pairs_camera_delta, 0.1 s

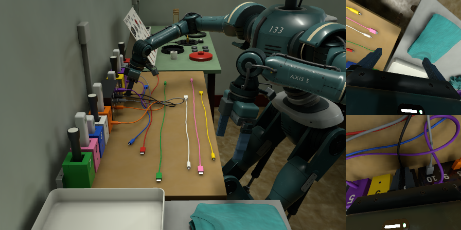R -195 -99 1598, -33 85 41, -1 43 -90, 11. L 140 69 908, -19 90 38, 22 42 -88, 110. Base. Camera 638, -2 -90 -43

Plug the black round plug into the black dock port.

R: position x=-6 y=+0 z=+0 grip=-11 | L: position x=+0 y=+0 z=+0 | base forward=+0 left=+0 turn_left=+0.0
